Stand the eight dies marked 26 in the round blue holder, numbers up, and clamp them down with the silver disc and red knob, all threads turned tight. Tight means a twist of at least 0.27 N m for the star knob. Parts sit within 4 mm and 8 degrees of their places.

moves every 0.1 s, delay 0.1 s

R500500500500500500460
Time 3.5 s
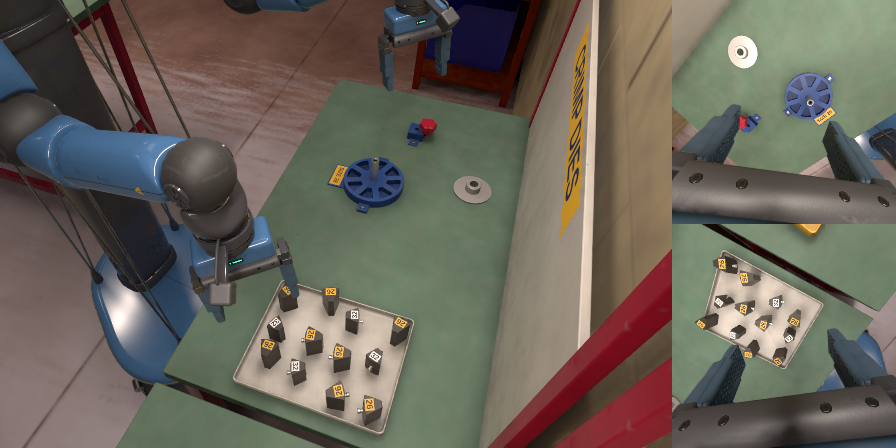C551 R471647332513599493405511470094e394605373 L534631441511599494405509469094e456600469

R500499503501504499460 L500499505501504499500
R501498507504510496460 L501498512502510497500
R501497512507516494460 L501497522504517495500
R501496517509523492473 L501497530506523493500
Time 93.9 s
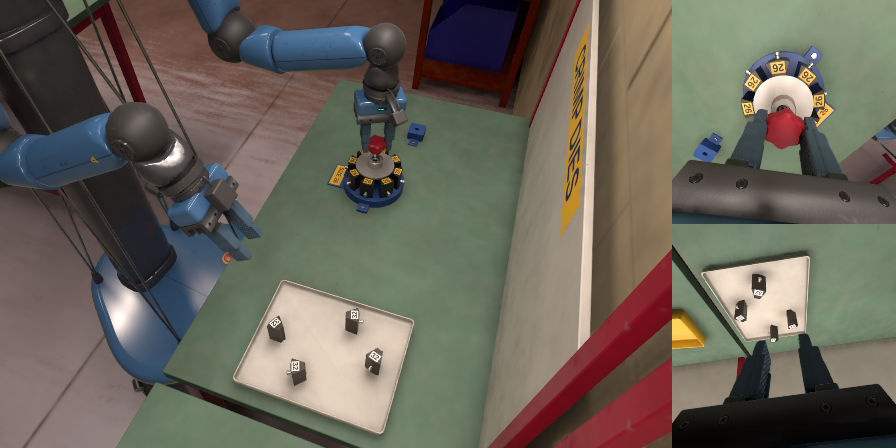C551 R464651359551585485528500596034e363631388 L518673441500600500401500487038e446627471

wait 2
L500500500
L501502500
L501504499
L500505499499500500500
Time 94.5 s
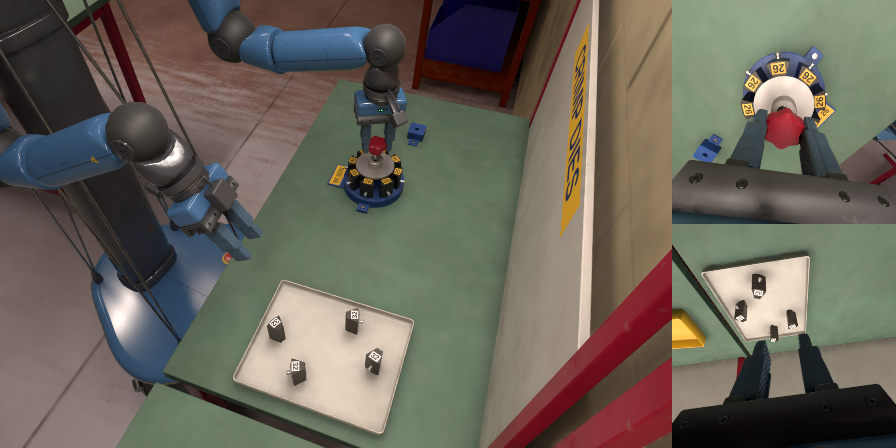C551 R464651359551585485528500596034e363631388 L519674441500600500401500487038e446627471

L500505500
L500505501
L500505500
L499505500
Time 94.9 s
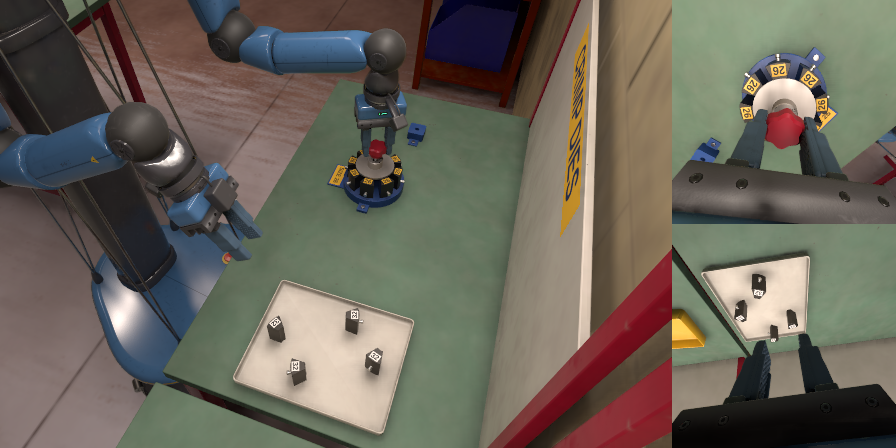C551 R464651359551585485528500596034e363631388 L519676441500600499401500487038e445627471

L500505500
L500503500
L500501500
hold
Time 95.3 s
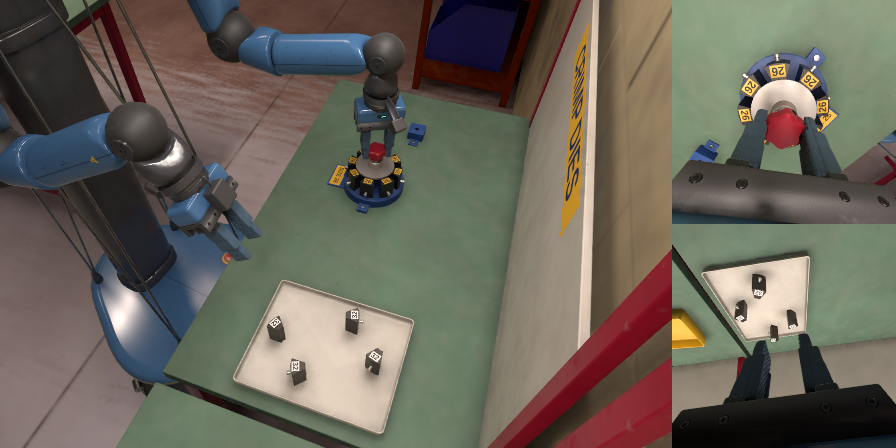C551 R464651359551585485528500596034e363631388 L519677441500600499401500487038e445627471

hold
L500501500500523500500
L500501500500546500500
L500501500500554500500
L500501500500555499500
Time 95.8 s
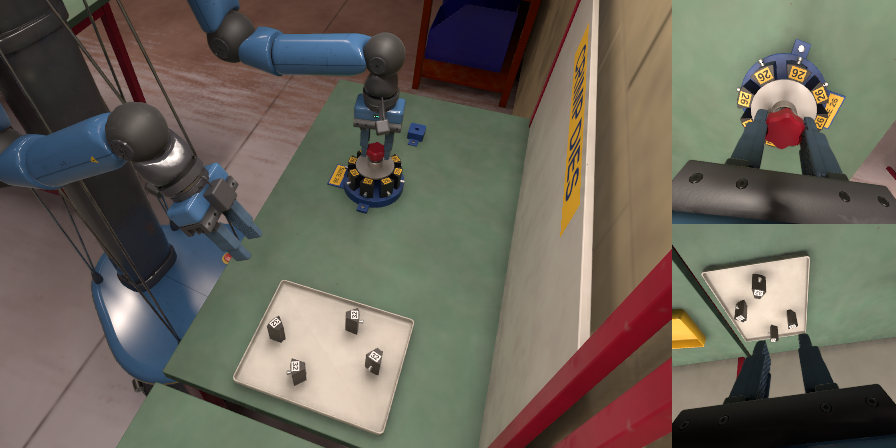C551 R464651359551585485528500596034e363631388 L519677441500600499408500539038e445627471

L501501500500555499500
L501501500500555499500
L501501500500555499500
L501501500500555499500
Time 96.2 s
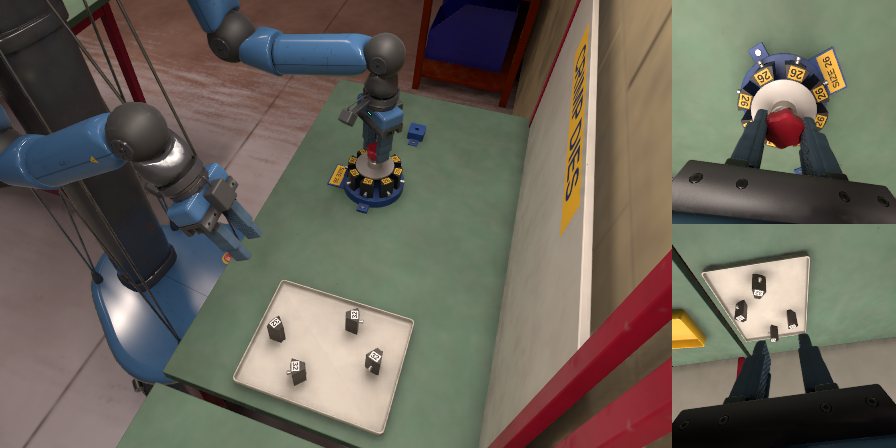C551 R464651359551585485528500596034e363631388 L519678441499600500466500594038e445627471

L501501500500555499500
L501501499500555499500
L501501499499555499500
L501501499499555499500
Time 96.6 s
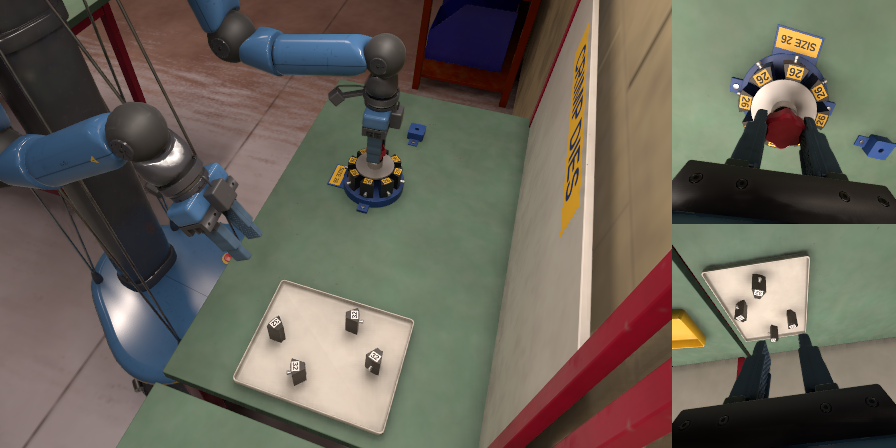C551 R464651359551585485528500596034e363631388 L519678441499600500555500584038e446627471

L501501499499555499500
L501501499499555499500
L501501499499555499500
L501501499499555499500
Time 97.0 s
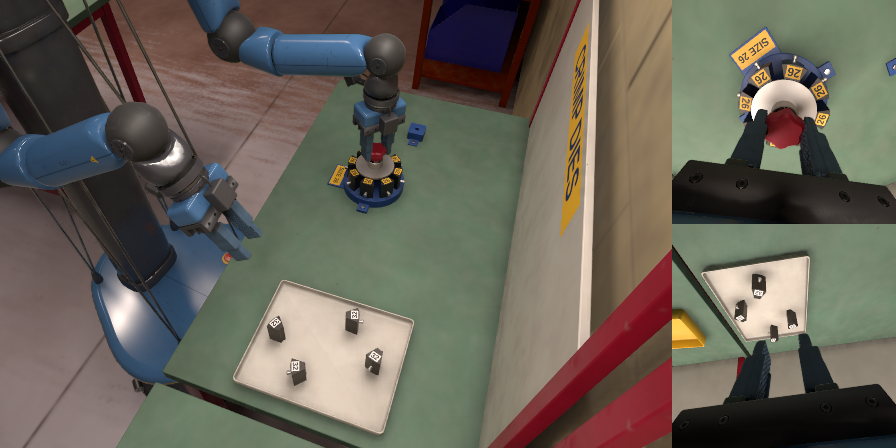C551 R464651359551585485528500596034e363631388 L519678441500600500596500527038e445627471

L500501499499555500500
L500501499499555500500
L500501499499555500500
L500501499499555500500
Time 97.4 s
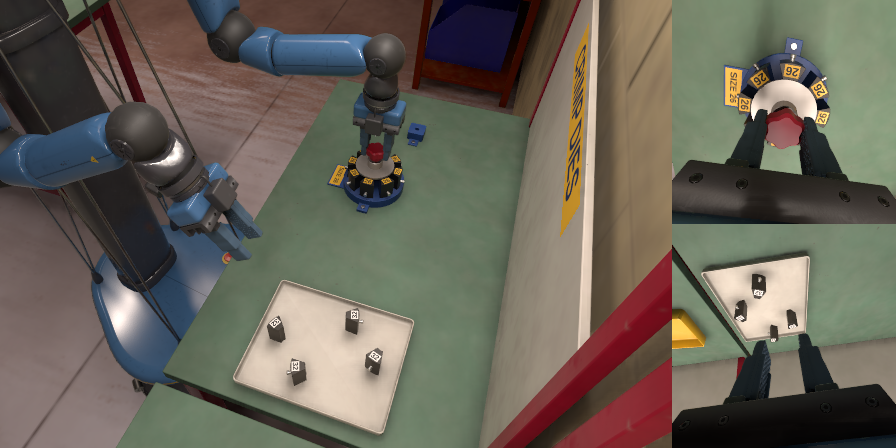C551 R464651359551585485528500596034e363631388 L519678441500600500579500439038e445627471

L500501499499555500500
L500501499499555500500
L500500499499555500500
L500501499499551500512
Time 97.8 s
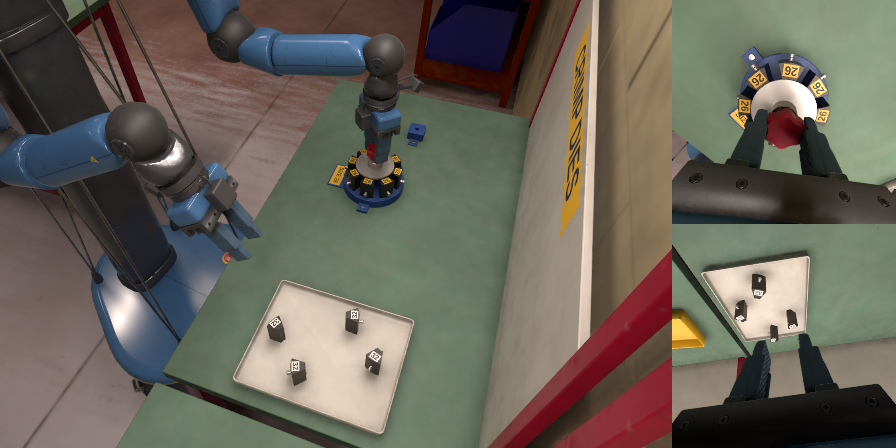C551 R464651359551585485528500596034e363631388 L519678441500600500519500402038e445627471

L500501499499532500500
hold
L500501499500502501500
hold
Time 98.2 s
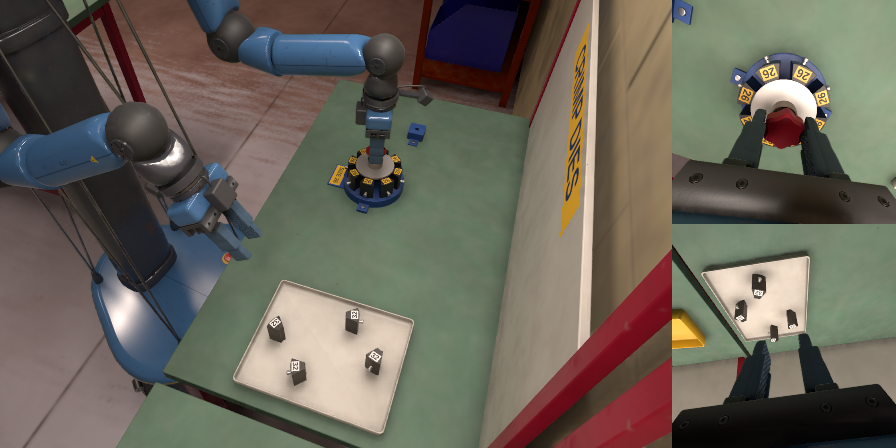C551 R464651359551585485528500596034e363631388 L519678441500600500490500400050e445627471

L500499500
hold
L500499501
L500500501500496499500
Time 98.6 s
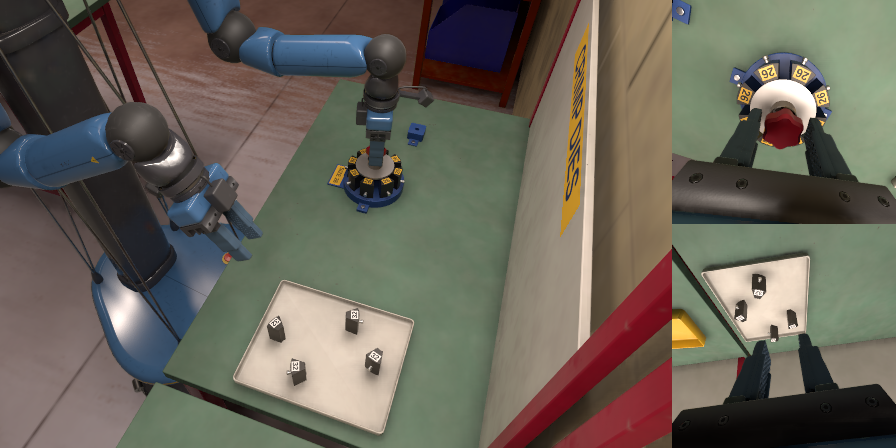C551 R464651359551585485528500596034e363631388 L519678441500600500491500400050e445627471

L500500501500477499500
L500500500500458500500
L500500500500449500500
L500500500500447500500
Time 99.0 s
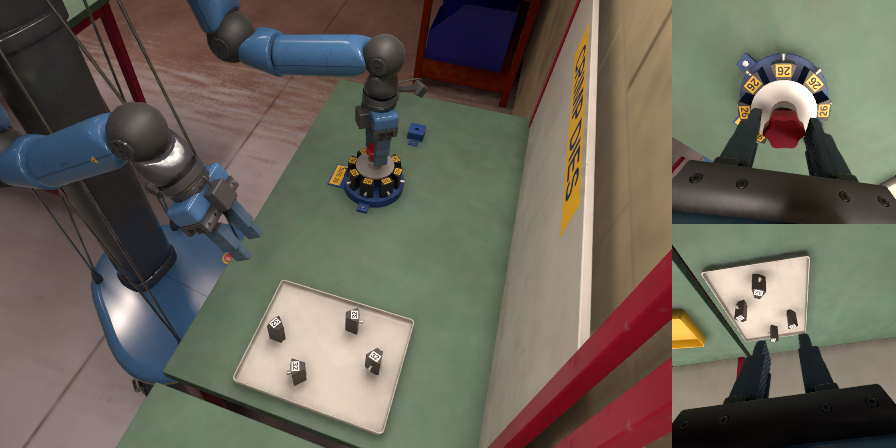C551 R464651359551585485528500596034e363631388 L519678441500600500542500409050e445627471

L500499500500447500500
L500499500500447500500
L500500500500447500500
L500500500500447500500
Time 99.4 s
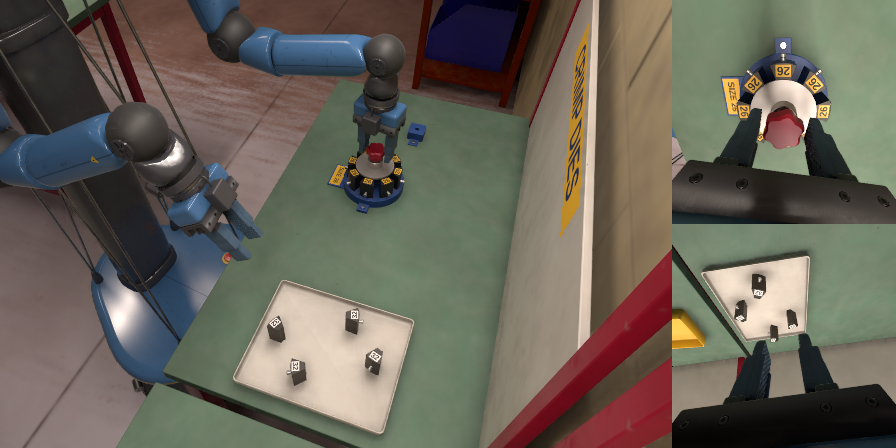C551 R464651359551585485528500596034e363631388 L519678441500600500595500468050e445627471

L500500500500447500500
L500500500500447500500
L500500500500447500500
L500499500500446500500
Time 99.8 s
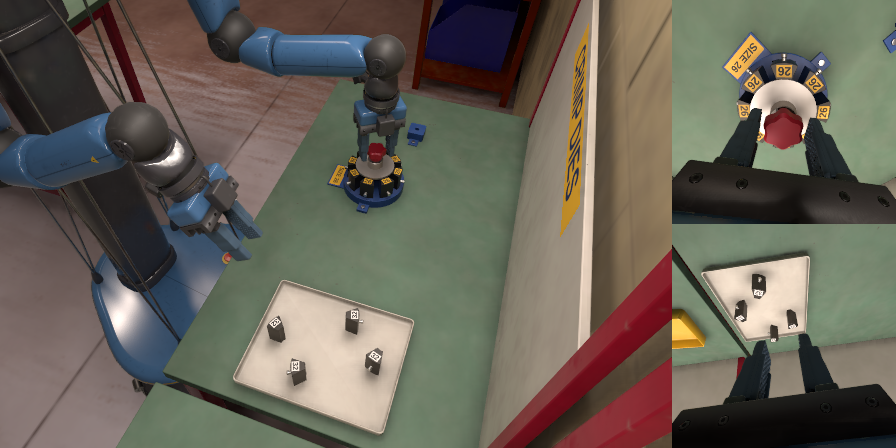C551 R464651359551585485528500596034e363631388 L519678441500600500589500546050e445627471

L499499500500447500500
L500500500500447500500
L500500500500447500500
L500499500500447499500
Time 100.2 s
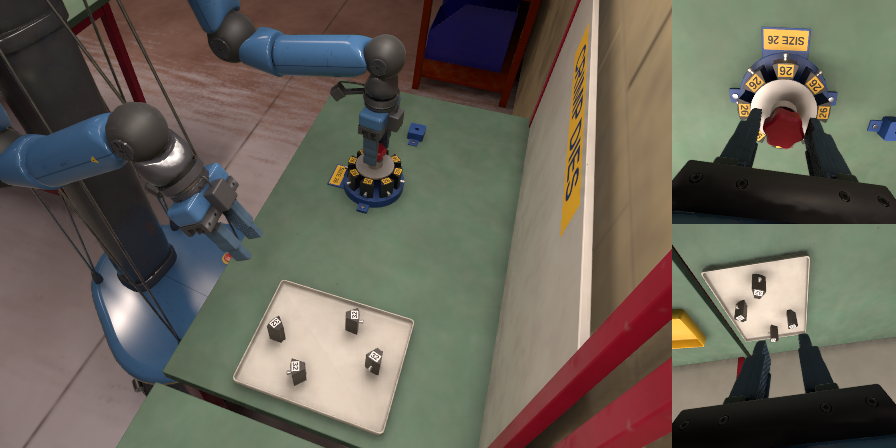C551 R464651359551585485528500596034e363631388 L519678441500600500519500598050e445627471

L500500500500447499500
L500500500500447500500
L500500500499447500500
L500500500499447500500
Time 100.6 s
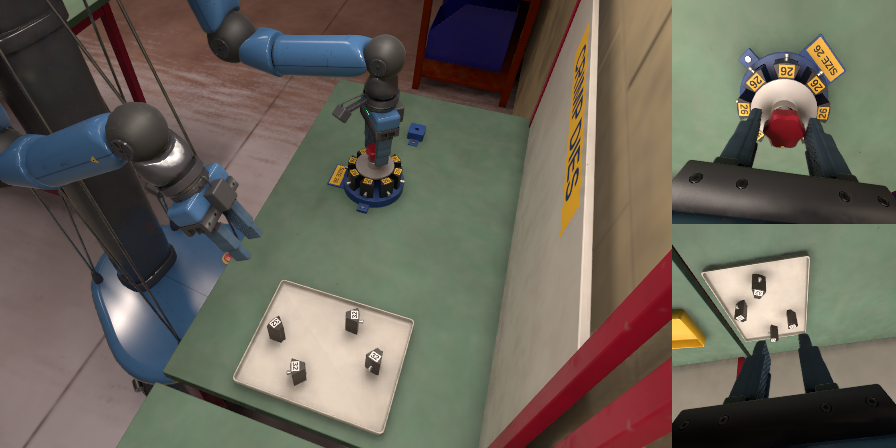C551 R464651359551585485528500596034e363631388 L519678441500600500451500587050e445627471

L499500500500447500500
L500499500500447500500
L500499500500446500500
L500500500500447500500
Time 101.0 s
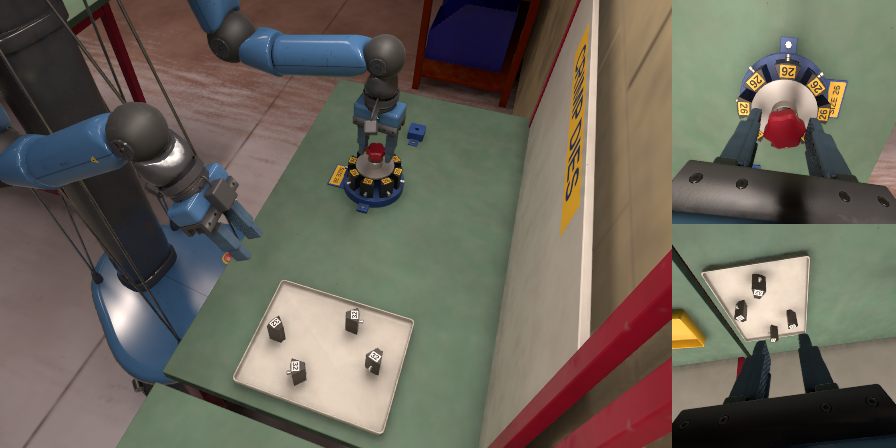C551 R464651359551585485528500596034e363631388 L519678441500600500403500524050e445627471

L500500500500447500500
L500500500500450500500
L500499500500469500500
hold
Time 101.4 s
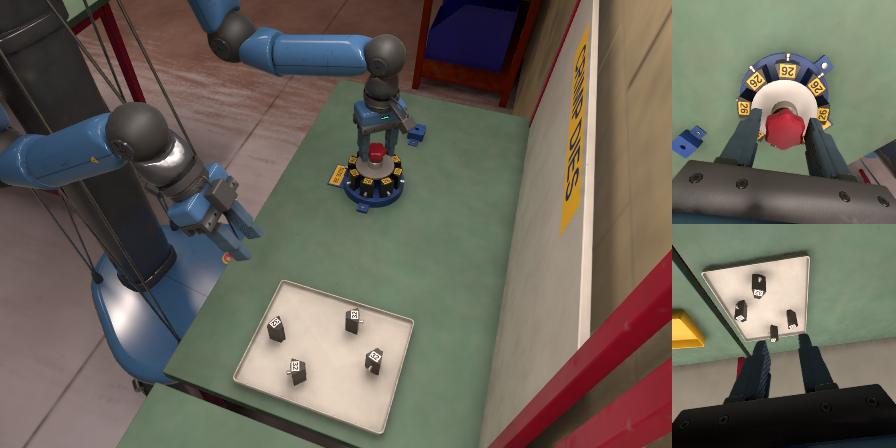C551 R464651359551585485528500596034e363631388 L519678441500600500409500459050e445627471

hold
L500500500500500500460
L500500500500500500460
L500500500500500500460
L500500500500500500460
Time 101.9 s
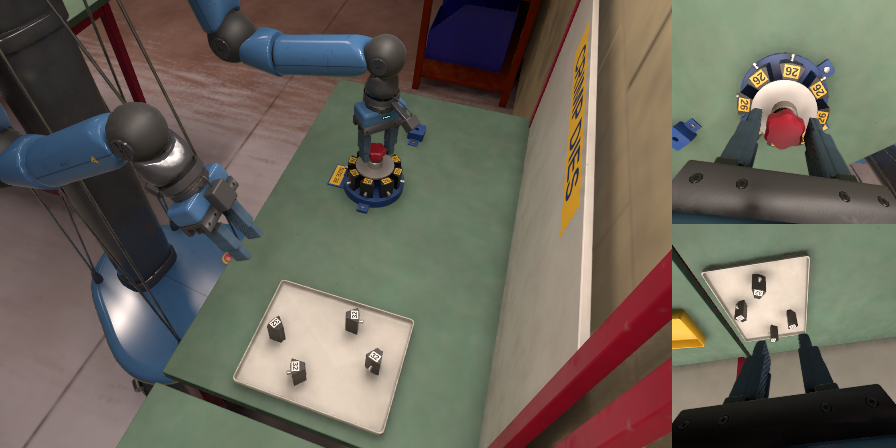C551 R464651359551585485528500596034e363631388 L519678441499600500409500458039e445627471

L500500501500500499490
L500500501500500499490
L500500501500500500490
hold
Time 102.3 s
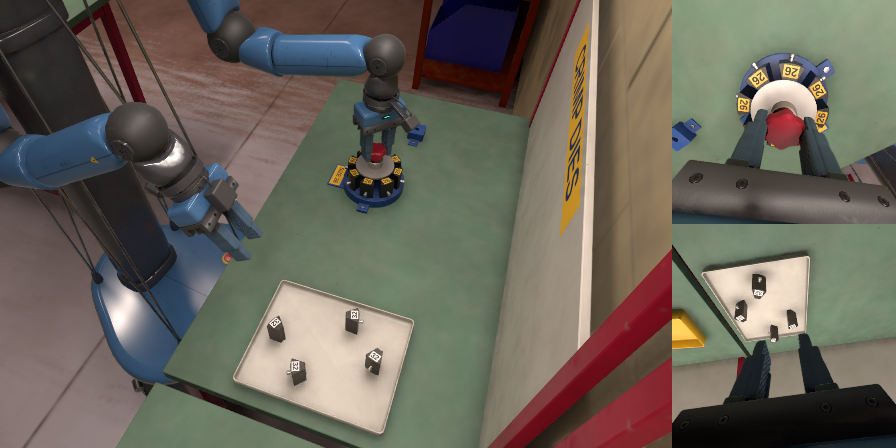C551 R464651359551585485528500596034e363631388 L519678441500600500409500458038e445627471

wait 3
L500500501500522500500
L500500501500545500500
L500500501500553500500
L500500501500554500500
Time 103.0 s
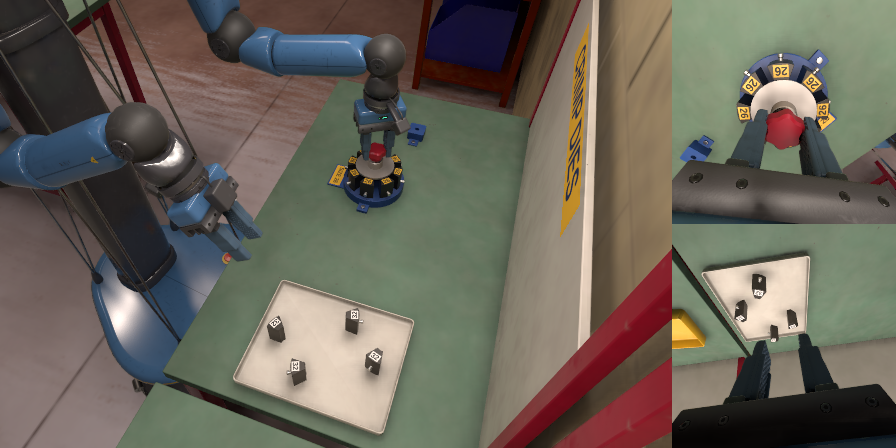C551 R464651359551585485528500596034e363631388 L519678441500600500400500499038e445627471

L500500501500554500500
L501500501500554500500
L501500501500553500500
L501500501500553500500
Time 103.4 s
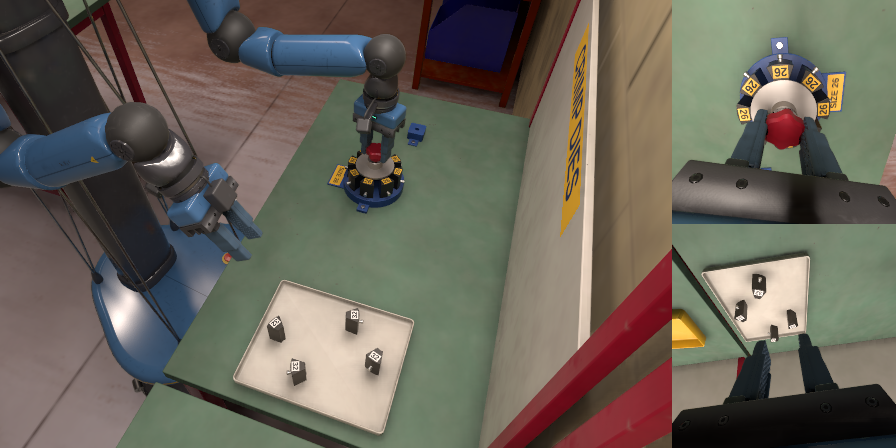C551 R464651359551585485528500596034e363631388 L519678441500600500430500572038e445627471

L501500501500554500500
L501499500500554500500
L501499500500554500500
L501499500500554500500
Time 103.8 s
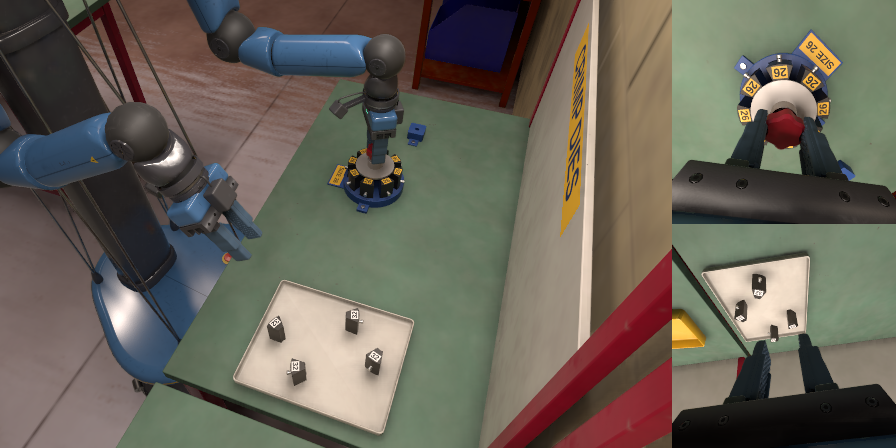C551 R464651359551585485528500596034e363631388 L519678441500600500503500600038e445627471

L501499500500554500500
L501499500500554500500
L501499500500553500500
L501499500500553500500
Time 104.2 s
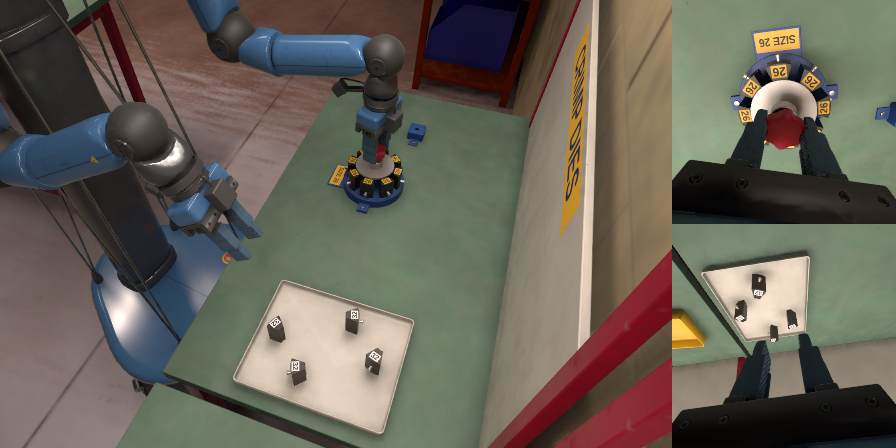C551 R464651359551585485528500596034e363631388 L519678441500600500575500567038e445627471

L501499500500554500500
L501499500500554500500
L500499500500554500500
L500499500500553500500
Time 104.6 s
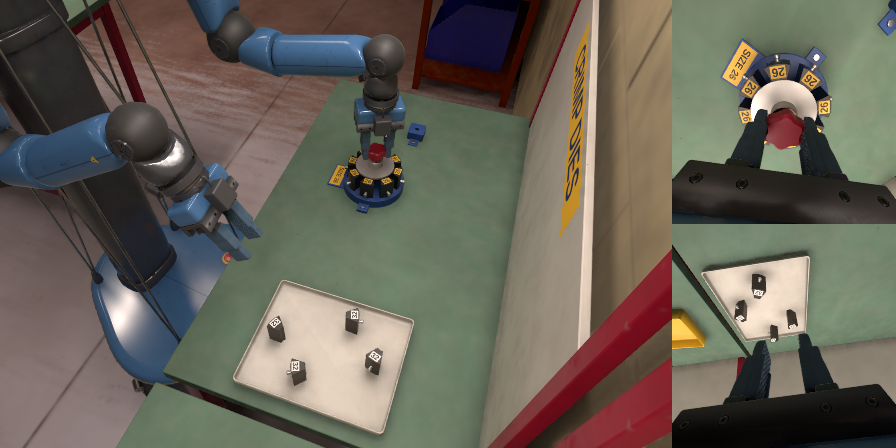C551 R464651359551585485528500596034e363631388 L519678441500600500600500492038e445627471

L500499500500553500500
L500499500500553500500
L500499500500553500500
L500499500500553500500
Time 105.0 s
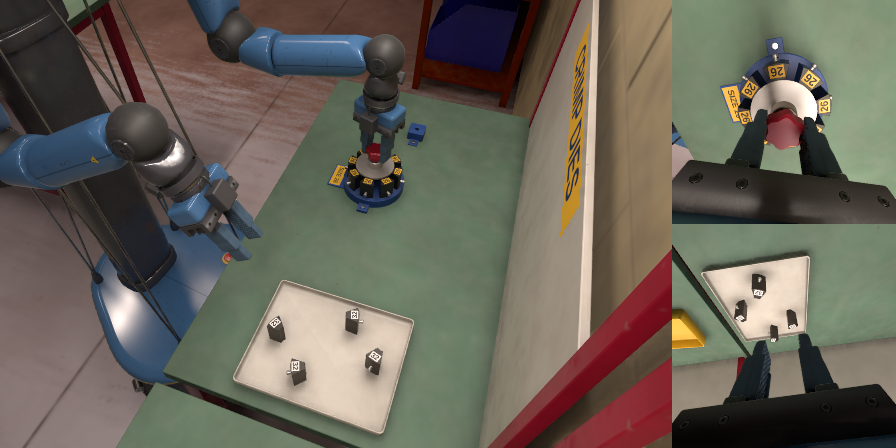C551 R465651359551585485528500596034e363631388 L519678441500600500555500417038e445627471

L500499500500553500500
L500499500500549500512
L500499500500531500500
hold
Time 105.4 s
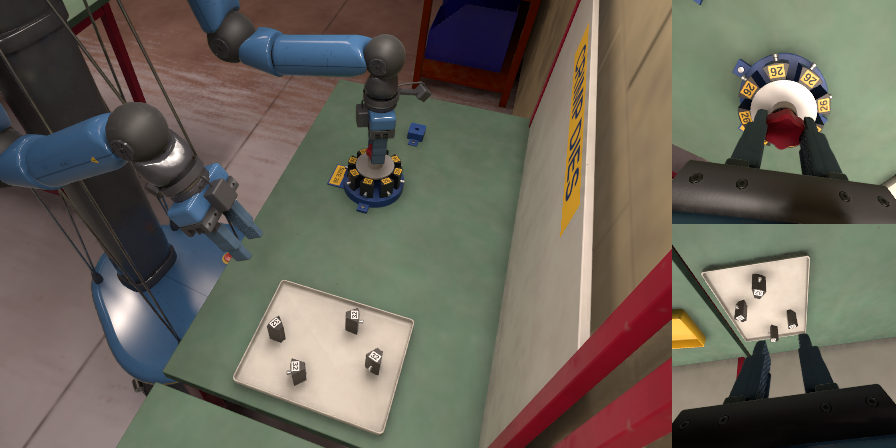C551 R465651359551585485528500596034e363631388 L519678441500600500495500400038e445627471

hold
hold
hold
L500500500500497500500
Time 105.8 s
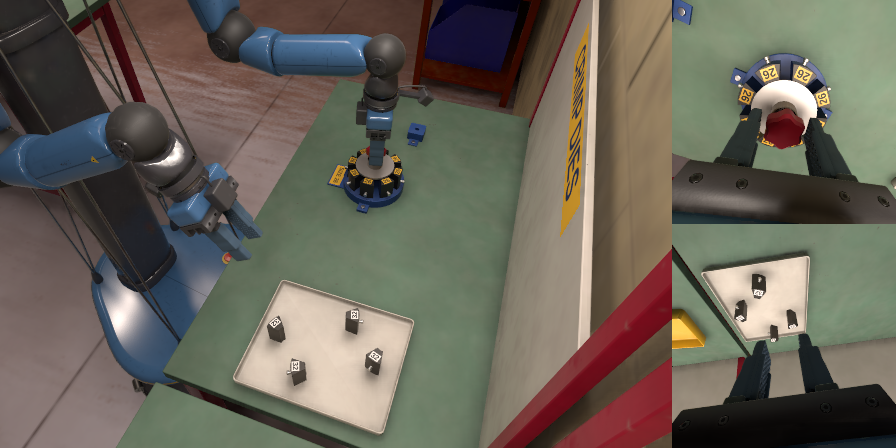C551 R464651359551585485528500596034e363631388 L519678441500600500491500400050e445627471

L500500500500478500500
L499500500500457500500
L499499500500449500500
L500499500500447500500
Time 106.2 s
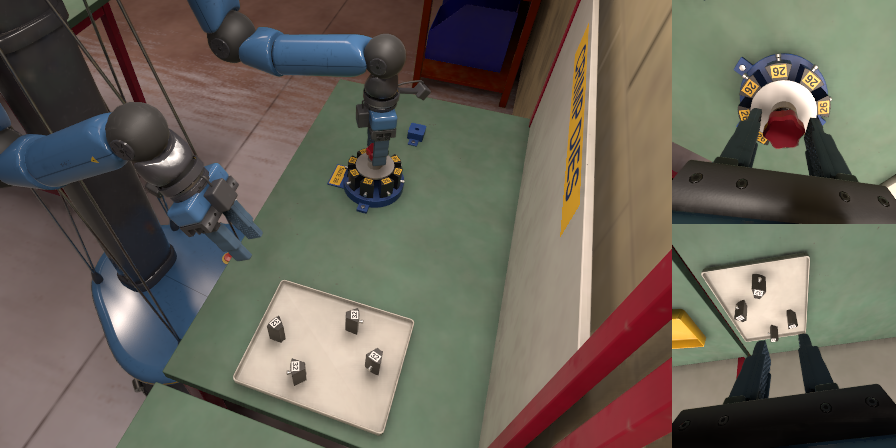C551 R464651359551585485528500596034e363631388 L519678441500600500533500406050e445627471

L500500500500447500500
L500500500500447500500
L500500500500447500500
L500500500500447500500
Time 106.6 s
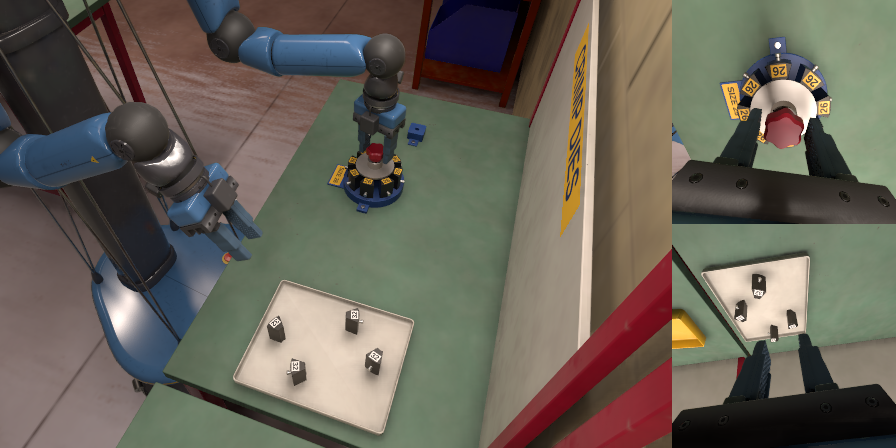C551 R464651359551585485528500596034e363631388 L519678441500600500591500458050e445627471

L500500500500447500500
L500499500500447500500
L500499500500447500500
L500500500500447500500
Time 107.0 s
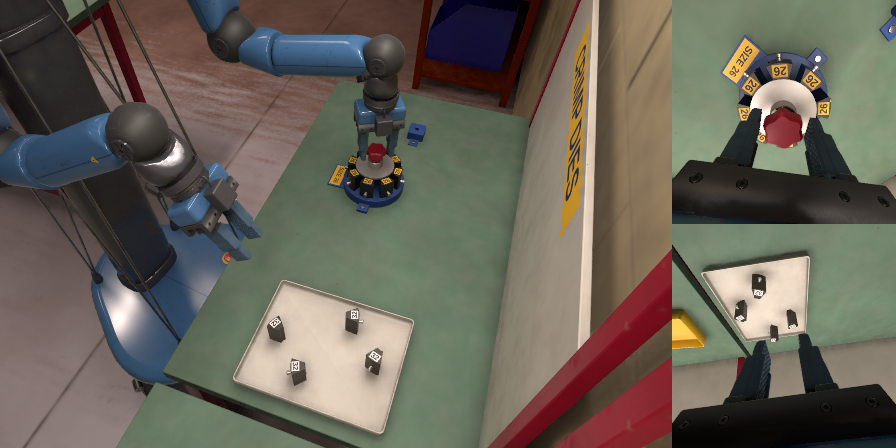C551 R464651359551585485528500596034e363631388 L519678441500600500593500537050e445627471

L500500500500447500500
L500500500500447500500
L500500500500447500500
L500499500500447500500
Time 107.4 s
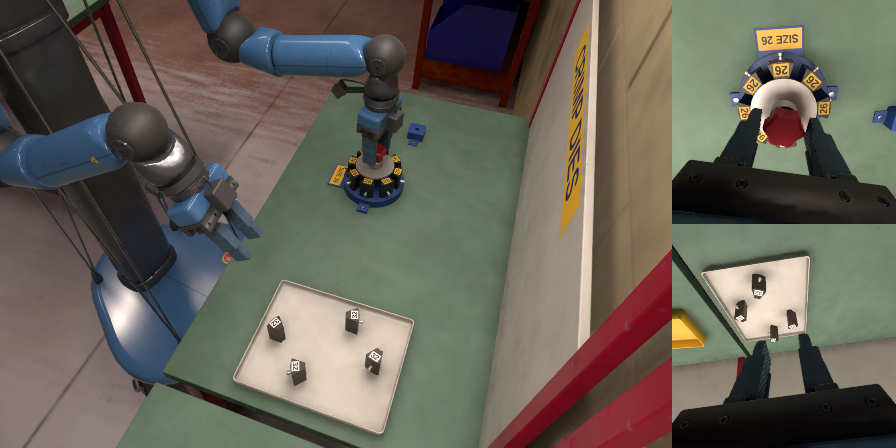C551 R464651359551585485528500596034e363631388 L519678441500600501538499593050e445627471

L500499501499447500500
L500500501499447500500
L499500500500447500500
L499500499500447500500
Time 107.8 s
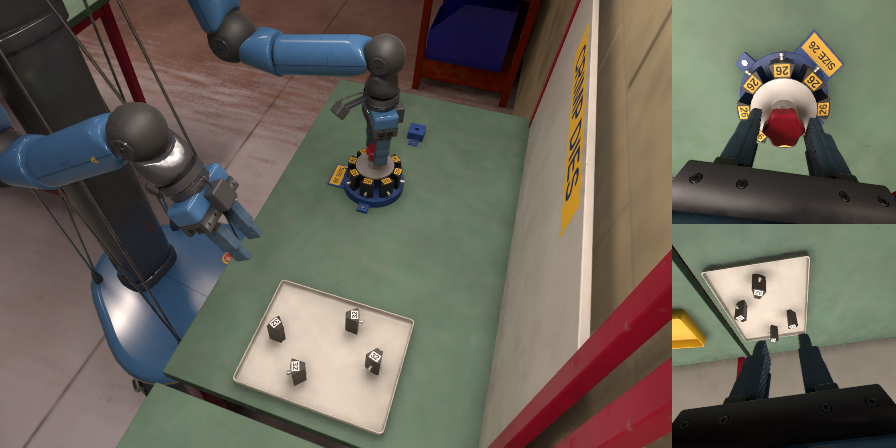C551 R464651359551585485528500596034e363631388 L519678441500600500460500591050e445627471

L500500500500447500500
L500500500500447500500
L500499500500447500500
L500499500500447500500
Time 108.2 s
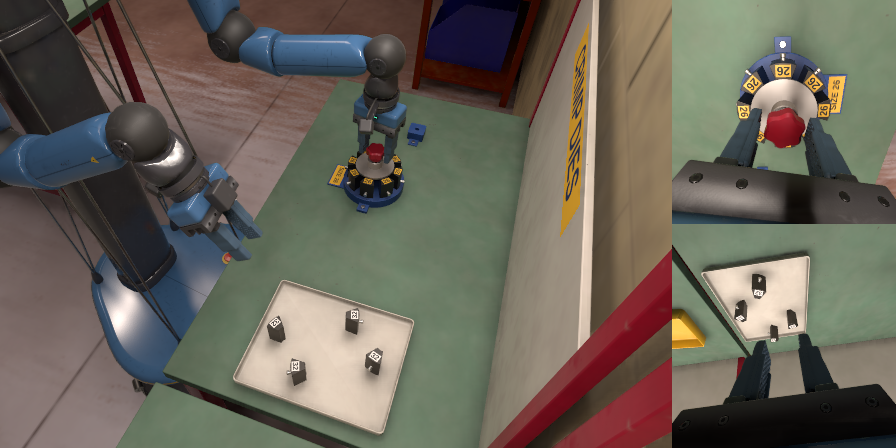C551 R464651359551585485528500596034e363631388 L519678441500600500406500534050e445627471

L500500500500447500500
L500500500500450500500
L500500500500469500500
L500499500500489500500
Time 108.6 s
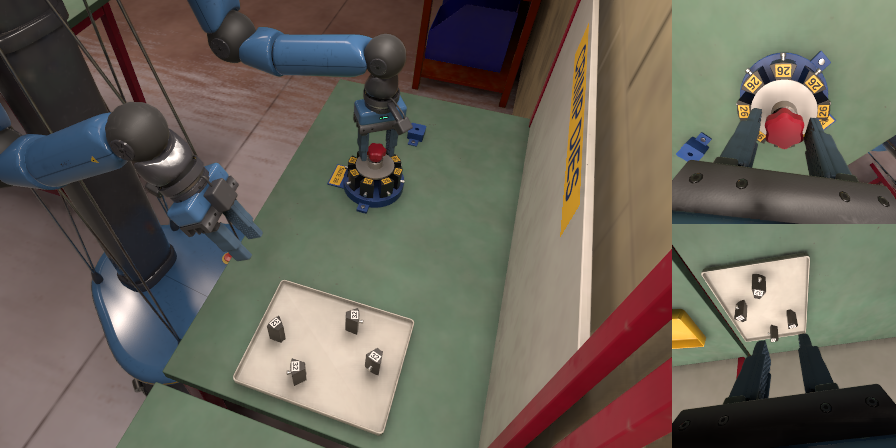C551 R464651359551585485528500596034e363631388 L519678441500600500408500462050e445627471

hold
L500500500500501499460
L500500500500501500460
L499500500500500500460
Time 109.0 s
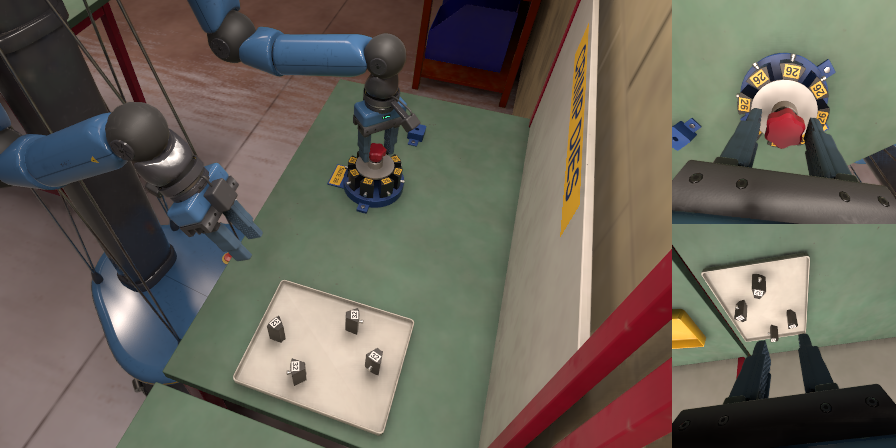C551 R464651359551585485528500596034e363631388 L519678441500600500409500458050e445627471

hold
hold
L500499500500500500461
hold
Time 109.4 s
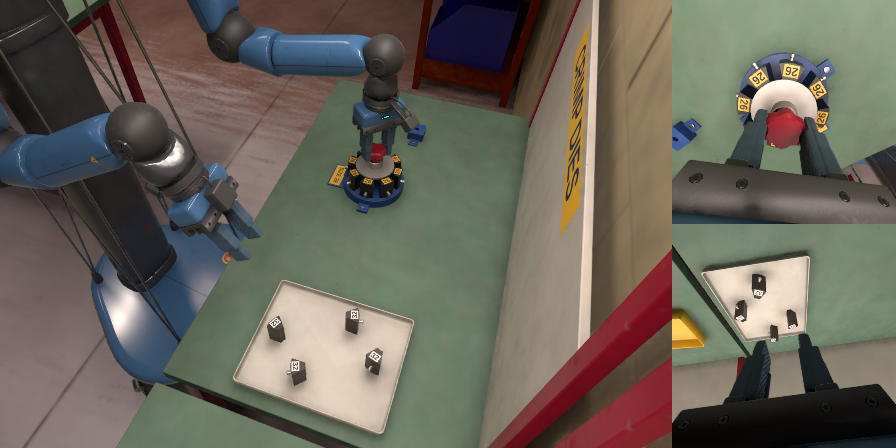C551 R464651359551585485528500596034e363631388 L519678441500600500409500458038e445627471

hold
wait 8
L500498500500523500500
L500498500500545500500
L500498500500552500500
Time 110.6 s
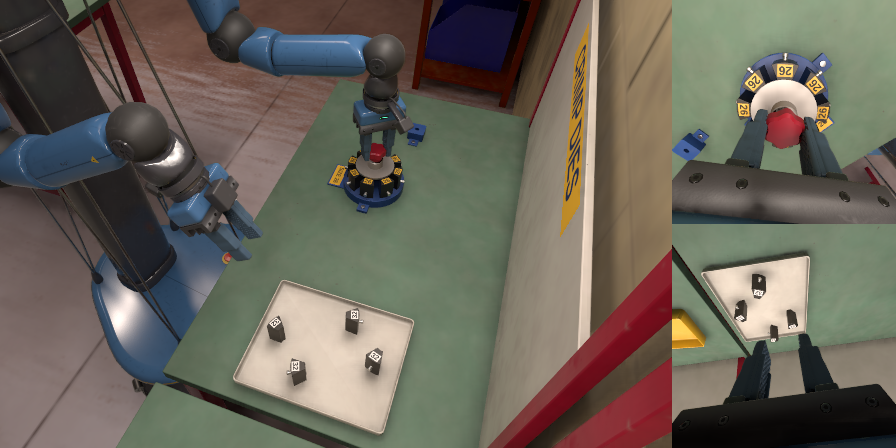C551 R465651359551585485528500596034e363631388 L519678441500600500400500490038e445627471

L500498500500553500500
L500498500500553500500
L500498500500553500500
L500498500500553500500
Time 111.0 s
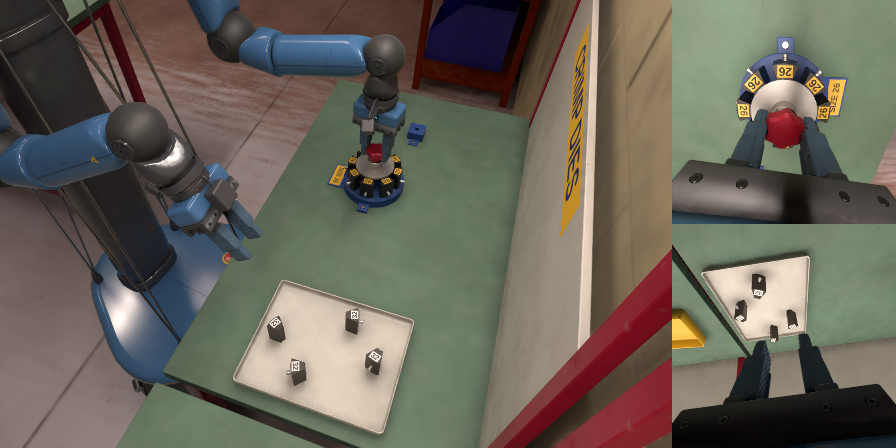C551 R465651359551585485528500596034e363631388 L519678441500600500424500565038e445627471

L500498500500553500500
L500498500500553500500
L500498500500553500500
L500498500500554500500
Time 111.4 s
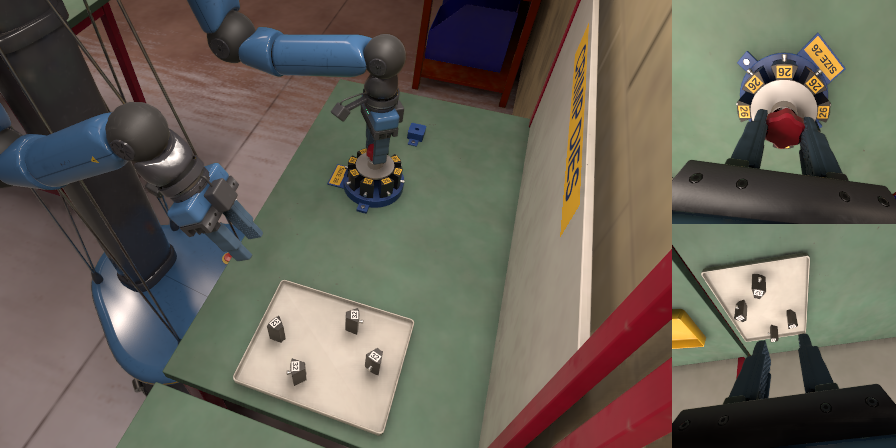C551 R465651359551585485528500596034e363631388 L519678441500600500493500600038e445627471

L500498500500554500500
L500498500500553500500
L500498500500553500500
L500498500500553500500
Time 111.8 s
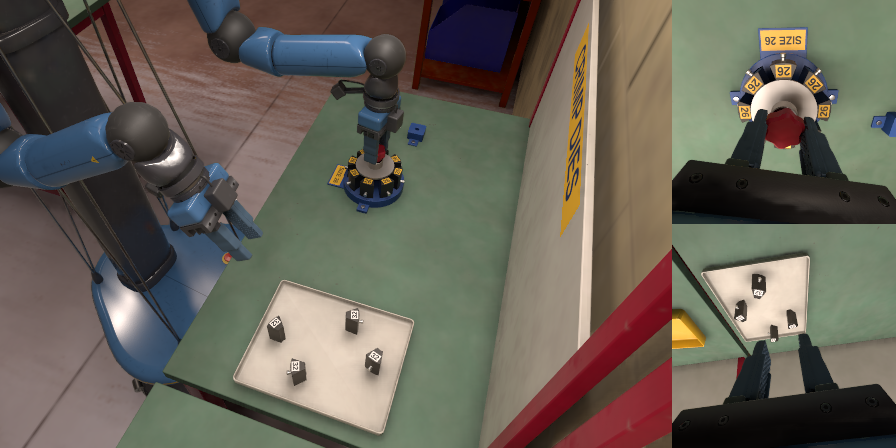C551 R465651359551585485528500596034e363631388 L519678441500600500568500573038e445627471

L500498500500553500500
L500498500500553500500
L500498500500553500500
L500498500500553500500
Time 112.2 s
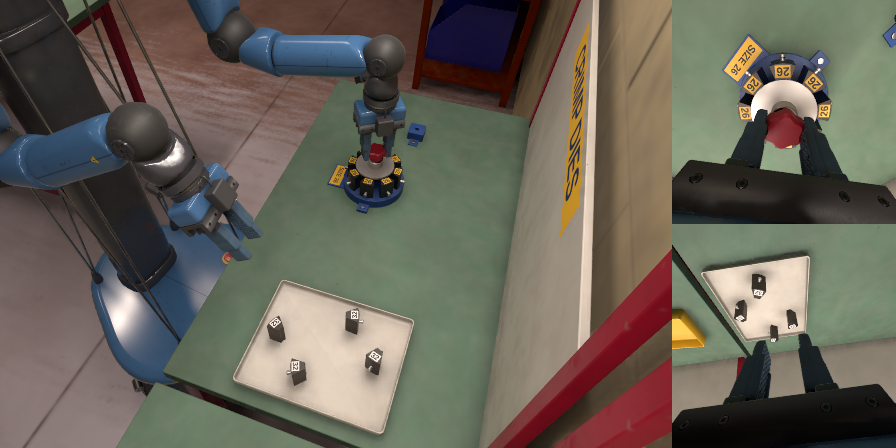C551 R465651359551585485528500596034e363631388 L519678441500600500600500492038e445627471

L500498500500553500500
L500498500500553500500
L500498500500554500500
L500498500500553500500
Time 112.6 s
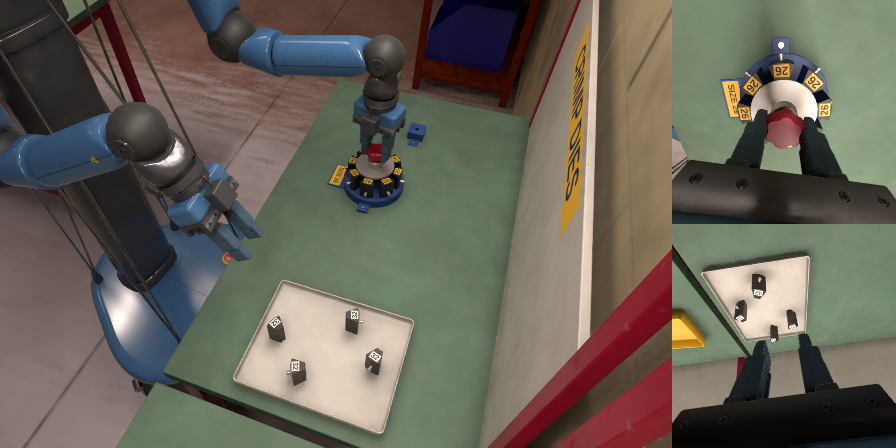C551 R465651359551585485528500596034e363631388 L519678441500600500571500429038e445627471

L500498500500553500500
L500497500500553500500
L500497500500550500512
L500497500500531500500
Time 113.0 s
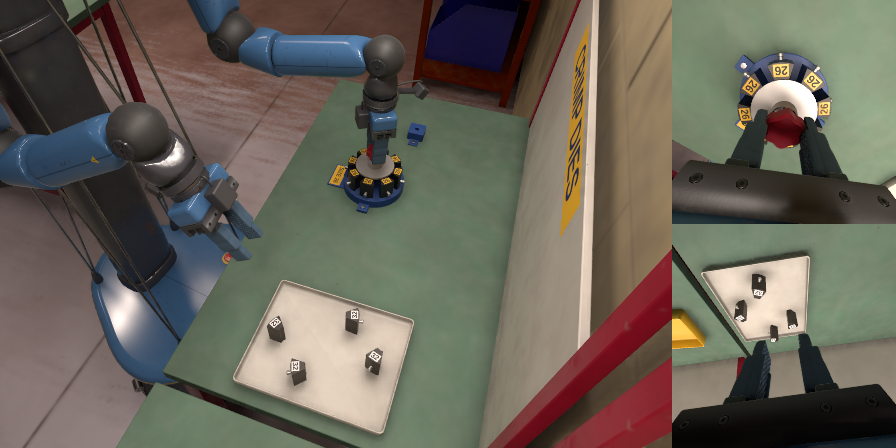C551 R465651359551585485528500596034e363631388 L519678441500600500494500400038e445627471

L500497500500511500500
hold
hold
hold
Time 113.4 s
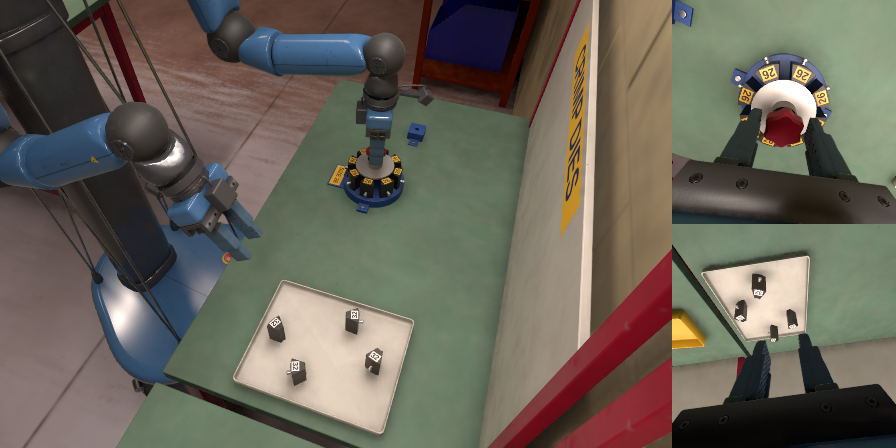C551 R464651359551585485528500596034e363631388 L519677441500600500490500400050e445627471

L500501500500496500500
L500501500500477500500
L499500500500457500500
L499500500500449500500
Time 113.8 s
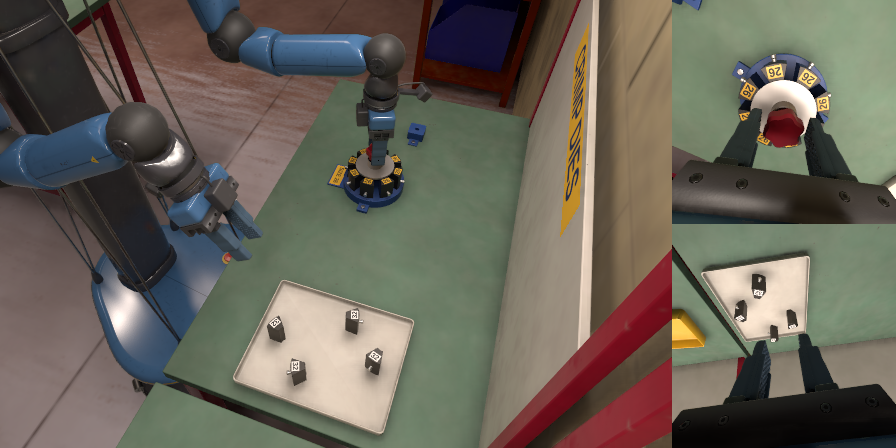C551 R465651359551585485528500596034e363631388 L519678441500600500524500403050e445627471

L500500500500447500500
L500500500500447500500
L500499500500447500500
L500499501500447500500
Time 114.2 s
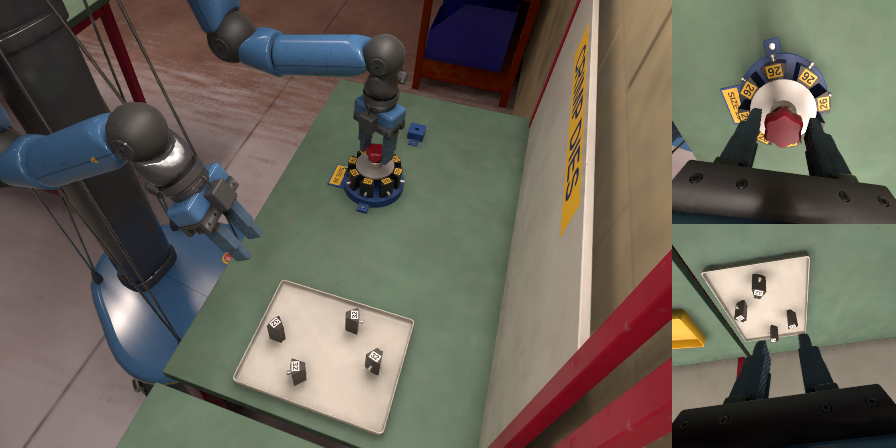C551 R464651359551585485528500596034e363631388 L519678441500600500586500449050e445627471

L500499500500447500500
L500500500500447500500
L500500500500447500500
L500500500500447500500
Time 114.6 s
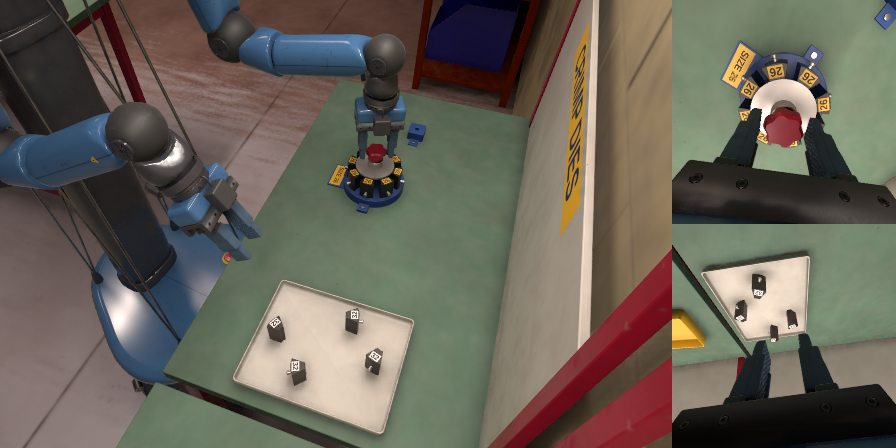C551 R464651359551585485528500596034e363631388 L519678441500600501593500537050e445627471

L500500500500447500500
L500499500500447500500
L500499500500447500500
L500500500500447499500
